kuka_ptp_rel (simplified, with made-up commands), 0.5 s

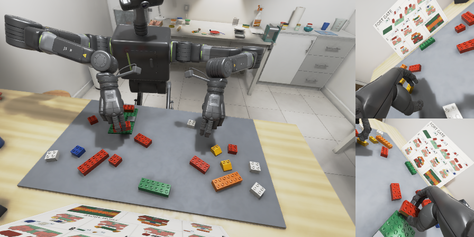R joints 131 27 -107 111 75 -63 74, 520 -20 76, 1 0 -100, 96 28 1, 27, tips 15 25 124, 23 67 126, 6 67 125, -10 43 56, -22 41 51. L joints 122 71 -97 116 78 -68 41, 520 296 76, -1 -1 -100, -99 13 1, 44, tips 15 -18 124, 24 -76 125, 6 -76 125, -10 -40 66, -21 -39 60. Torso joints 146. Base. Camera 964 172 525, -74 3 -68, -1 100 5

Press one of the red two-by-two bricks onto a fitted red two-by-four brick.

R: PTP_REL {A1 0.07, A2 -0.66, A3 -1.74, A4 6.02, A5 -3.76, A6 -7.74, A7 17.71}
R: GRIP(12.6)
L: PTP_REL {A1 -4.70, A2 1.73, A3 1.55, A4 -17.46, A5 7.59, A6 5.90, A7 -22.90}
L: GRIP(43.7)
